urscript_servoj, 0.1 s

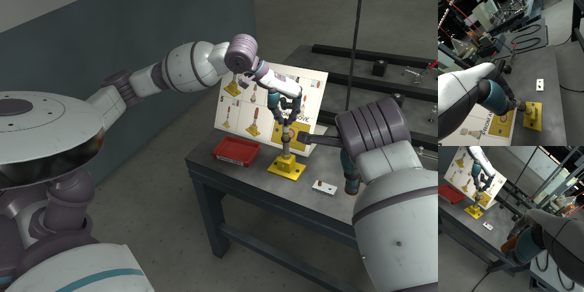R joints 118 65 -60 124 -100 80 -148, 663 -224 300, 0 0 -100, 90 44 0, 19, tips 22 38 153, 30 81 155, 6 75 155. L joints 114 46 -66 105 75 -72 18, 791 111 219, -1 0 -100, -78 62 1, 0, tips 20 -46 153, 24 -70 154, 9 -54 83. Torso joints 270. Camera 199 -498 849, 38 67 -64, 80 -59 -14
servoj([2.0600, 1.1308, -1.0386, 2.1648, -1.7481, 1.3880, -2.5817]) # right
rq_move(213) # right
set_thumb([0.022, 0.038, 0.153]) # right
set_index([0.030, 0.081, 0.155]) # right
set_middle([0.006, 0.075, 0.155]) # right
servoj([1.9964, 0.8038, -1.1471, 1.8323, 1.3017, -1.2543, 0.3200]) # left
rq_move(255) # left
set_thumb([0.020, -0.046, 0.153]) # left
set_index([0.024, -0.070, 0.154]) # left
set_middle([0.009, -0.054, 0.083]) # left
set_torso([0.270])

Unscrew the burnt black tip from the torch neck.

rq_move(246) # right
set_thumb([0.023, 0.050, 0.150]) # right
set_index([0.029, 0.071, 0.152]) # right
set_middle([0.006, 0.074, 0.154]) # right
servoj([2.0259, 0.7803, -1.1950, 1.9177, 1.0512, -1.4080, 0.8238]) # left
set_thumb([0.024, -0.063, 0.147]) # left
set_index([0.028, -0.054, 0.149]) # left
set_middle([0.009, -0.054, 0.080]) # left
